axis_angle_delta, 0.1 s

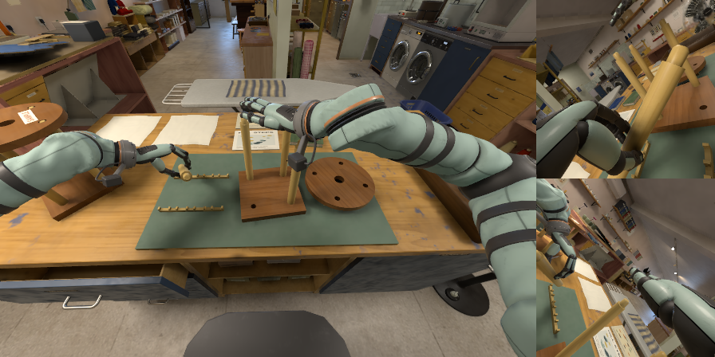R 479 -3 275, 36 30 -88, 68 57 47, 25, tips 46 87 62, 23 120 81, 3 129 86. L 500 227 154, 8 -37 -92, -69 64 -32, 19, tips 12 -23 104, 18 -54 105, 3 -55 105. Camera 146 -1 511, 66 -2 -75, -2 -100 0

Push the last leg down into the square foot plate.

right position: -0.2 1.2 0.3; rotation: 0.89 -0.45 0.05 0.1; gripper: 2.5; thumb: 0.0 0.0 0.1; index: 0.0 0.1 0.1; middle: 0.0 0.0 0.0
left position: -1.4 -4.9 1.0; rotation: -0.64 0.39 0.66 18.6; gripper: 0.4; thumb: 0.1 -1.3 -0.3; index: -0.1 0.9 -0.3; middle: 0.0 0.5 -0.2
